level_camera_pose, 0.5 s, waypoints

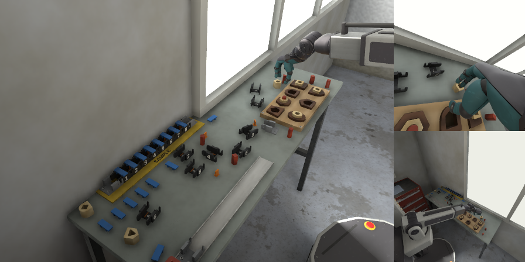R 369 680 1236, -2 100 0, -35 0 94, 45, tips 15 18 122, 24 78 123, 6 77 123, -8 31 78, -18 32 70. Base. Camera 761, 0 62 79, 100 0 0
R592670559498600500465500594045t500500500i500500500m500500500r500500500l500500500 B500500500

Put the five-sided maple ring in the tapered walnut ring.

R593673573500600500505500600045r500500499l500500501
